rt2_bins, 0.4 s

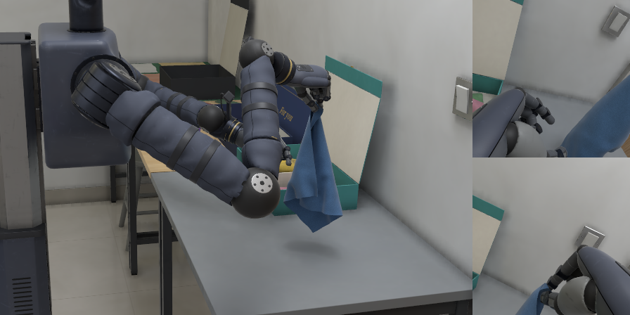R 551 -69 1167, 38 29 -88, 92 1 40, 0, tips 15 40 125, 16 53 126, 6 45 63, -10 43 56, -22 42 51. L 512 71 985, 19 -84 -51, -98 -19 -6, 22, tips 15 -21 124, 15 -72 126, 7 -44 74, -10 -40 66, -21 -39 59. Base. Camera -38 -1567 1556, 25 92 -31, 97 -25 2

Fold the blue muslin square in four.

0 139 128 128 138 134 97 255 128 128 128 128 128 128 128 128 128 128 128 128 128 128 128 122 137 129 121 130 155 190 128 129 128 128 126 128 128 128 128 128 128 128 128 128 128 128 128 128
